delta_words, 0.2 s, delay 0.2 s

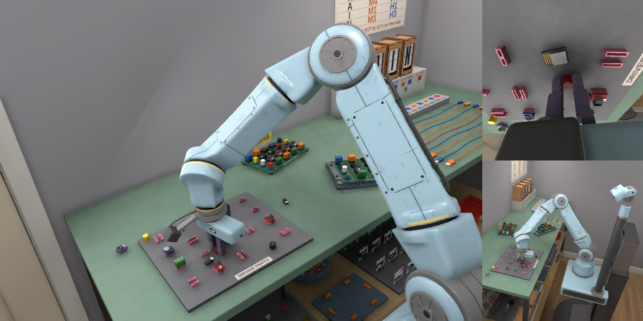R -102 553 647, 0 100 0, 75 0 -66, 12. Base. Camera 577, -4 47 88, 100 8 0

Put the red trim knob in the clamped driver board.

R right 5 up 23 away 4 close 12 B500500500
